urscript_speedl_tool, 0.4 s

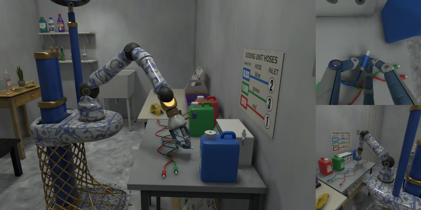R 120 461 937, 35 89 -29, -65 1 -76, 6, tips 0 -23 145, 7 1 148, -1 2 145. Base. Camera 529, 0 27 96, 100 2 0

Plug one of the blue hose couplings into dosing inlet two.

speedl(in_tool([0.057, -0.124, 0.026, 0.35, 0.11, -0.62]), a=5)
rq_move(166)
set_thumb([0.000, 0.000, 0.000])
set_index([0.000, 0.000, 0.000])
set_middle([0.000, 0.000, 0.000])
set_base([0.000, 0.000, 0.000])
